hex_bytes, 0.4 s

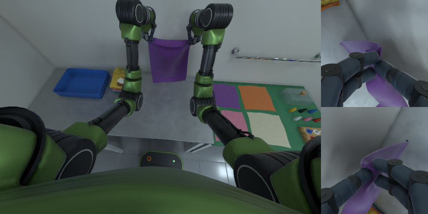R 167 363 607, 3 89 46, 46 40 -79, 0, tips 0 -12 146, 12 6 147, -12 6 146. L -56 360 626, 3 89 46, 59 -39 70, 0, tips 0 9 145, 12 -3 146, -12 -4 147. Base. Head 5 62. Camera 784, 0 88 47, 100 0 0

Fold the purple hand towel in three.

83478F90F800800800FFF8008008008008008008008008008798718DA7E67F67F4FFF800800800800800800800800800800800800800800
